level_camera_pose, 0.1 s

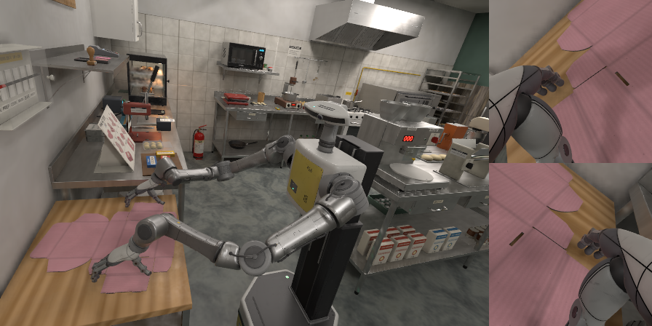R -393 766 1076, 6 100 1, -98 6 -17, 104, tips 6 -30 122, 25 134 119, 7 134 121, -11 134 117. L -323 764 661, 6 100 1, 98 -6 17, 104, tips 6 32 122, 25 -133 121, 7 -134 121, -11 -135 116. Base. Camera 785, 5 40 91, 99 -13 0
R402692519506600501402506483104t500500500i500500500m500500500r500500500 L419691415506600501598494517104t500500500i500500500m500500500r500500500 B500500500

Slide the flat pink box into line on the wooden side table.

R403695518505600501402505483104t500502502i500495504m500497503r500496504 L420695416505600501598495517104t500496503i500503502m500503502r500504504
